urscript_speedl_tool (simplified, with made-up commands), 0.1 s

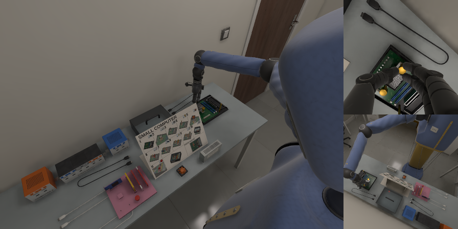R 156 985 1033, 0 100 0, 33 -1 94, 7, tips 0 -16 175, 15 14 178, -15 14 178. Base. Camera 1065, -2 74 67, 100 3 0

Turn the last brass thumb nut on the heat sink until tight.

speedl(in_tool([-0.007, -0.003, -0.003, 0.02, 0.03, -1.68]), a=5)
rq_move(234)
set_thumb([0.000, -0.012, 0.001])
set_index([0.000, 0.016, 0.001])
set_middle([0.000, 0.028, 0.002])
set_base([0.000, 0.000, 0.00])
